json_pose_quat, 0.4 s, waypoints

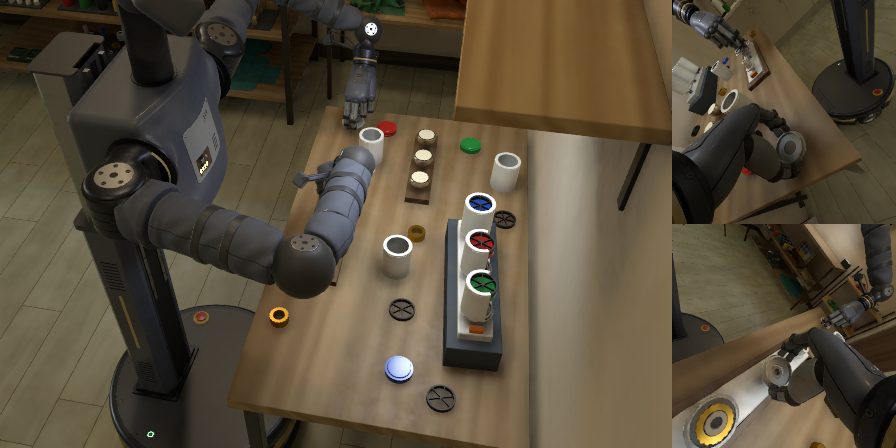R 344 89 74, -1 2 -100, -50 87 3, 45, tips 15 14 124, 24 74 125, 6 74 125, -10 43 56, -22 42 51. L 322 475 15, 0 -1 -100, 0 100 -1, 50, tips 15 -12 124, 23 -77 126, 6 -76 125, -10 -40 66, -22 -39 60. Base. Camera 571 -934 1075, -14 69 -71, 98 21 0
{"right": {"position": [0.344, 0.089, 0.074], "rotation": [0.003, 0.258, -0.966, -0.013], "gripper": 0.045, "thumb": [0.015, 0.014, 0.124], "index": [0.024, 0.074, 0.125], "middle": [0.006, 0.074, 0.125], "ring": [-0.010, 0.043, 0.056], "little": [-0.022, 0.042, 0.051]}, "left": {"position": [0.322, 0.475, 0.015], "rotation": [0.000, 0.000, 1.000, -0.005], "gripper": 0.050, "thumb": [0.015, -0.012, 0.124], "index": [0.023, -0.077, 0.126], "middle": [0.006, -0.076, 0.125], "ring": [-0.010, -0.040, 0.066], "little": [-0.022, -0.039, 0.060]}, "base": [0.000, 0.000, 0.000]}

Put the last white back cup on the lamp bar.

{"right": {"position": [0.344, 0.089, 0.071], "rotation": [0.003, 0.258, -0.966, -0.012], "gripper": 0.030, "thumb": [0.017, 0.029, 0.122], "index": [0.024, 0.066, 0.124], "middle": [0.006, 0.067, 0.123], "ring": [-0.011, 0.043, 0.056], "little": [-0.021, 0.042, 0.051]}, "left": {"position": [0.322, 0.474, 0.011], "rotation": [0.001, 0.000, 1.000, -0.011], "gripper": 0.033, "thumb": [0.015, -0.024, 0.123], "index": [0.023, -0.076, 0.125], "middle": [0.006, -0.074, 0.124], "ring": [-0.010, -0.040, 0.063], "little": [-0.021, -0.039, 0.057]}}
